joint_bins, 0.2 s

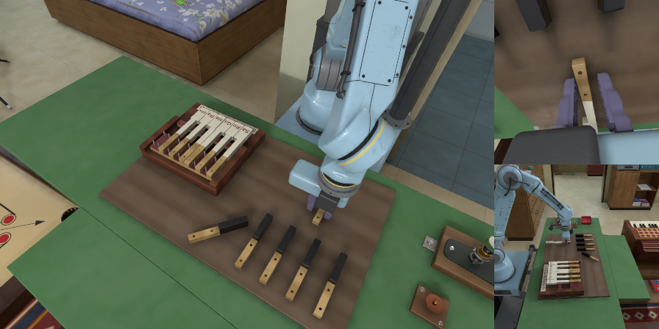R joints -25 21 -3 118 -11 47 6, 448 163 26, 0 0 -100, 5 -100 0, 23. Torso joints 400. Camera 787 209 520, -54 -36 -76, -57 82 1

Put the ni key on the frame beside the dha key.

128 128 128 128 128 128 128 2 128
